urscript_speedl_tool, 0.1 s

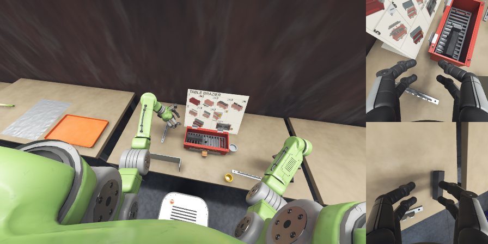R 610 748 220, 37 93 -5, 87 -36 -33, 47, tips 18 -31 147, 18 32 147, -18 31 147, -18 -31 147. L -42 661 479, 54 84 9, 17 0 -99, 43, tips 19 30 146, 18 -30 146, -18 -29 146, -18 30 146. Base. Camera 816, 0 81 58, 100 0 0

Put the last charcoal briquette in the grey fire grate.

speedl(in_tool([-0.027, 0.095, 0.076, -0.11, -0.22, 0.03]), a=5) # right
rq_move(160) # right
set_thumb([0.000, 0.000, 0.000]) # right
set_index([0.000, 0.000, 0.000]) # right
set_middle([0.000, 0.000, 0.000]) # right
set_ring([0.000, 0.000, 0.000]) # right
speedl(in_tool([-0.003, -0.009, -0.002, 0.09, 0.03, -0.02]), a=5) # left
rq_move(168) # left
set_thumb([0.000, 0.000, 0.000]) # left
set_index([0.000, 0.000, 0.000]) # left
set_middle([0.000, 0.000, 0.000]) # left
set_ring([0.000, 0.000, 0.000]) # left
set_base([0.000, 0.000, 0.00])
